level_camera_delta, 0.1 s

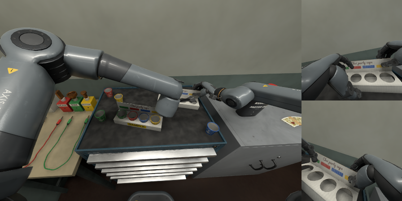R 263 388 470, -40 84 38, 3 -40 92, 4, tips 17 46 121, 26 69 124, 6 63 124, -14 60 120. L 132 381 420, 43 82 38, 22 31 -93, 43, tips 17 -5 124, 27 -86 125, 6 -43 74, -13 -40 67. Camera 464, 0 69 73, 100 0 0

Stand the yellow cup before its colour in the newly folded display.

R503476499500500500533t500477503i501512500m500511500r499511501 L490489493504496493501t500500500i500500500m500500500r500500500
